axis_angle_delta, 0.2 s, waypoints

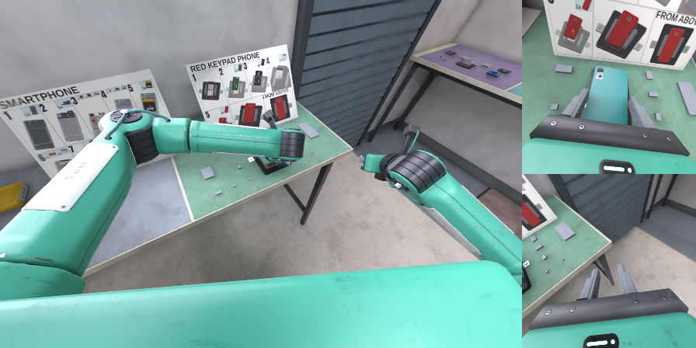R 510 -388 938, 75 -14 -65, -18 -98 1, 34. L 638 -61 908, 72 25 -65, 33 -95 0, 76. Base. Camera 130 -8 1389, 61 -4 -79, -7 -100 0

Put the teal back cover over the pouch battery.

right position: 0.0 0.0 0.0; rotation: 0.19 -0.65 0.73 0.1
left position: 0.2 -0.9 -1.8; rotation: 0.11 -0.21 0.97 4.6; gripper: 7.3
base: 0.0 0.0 0.0
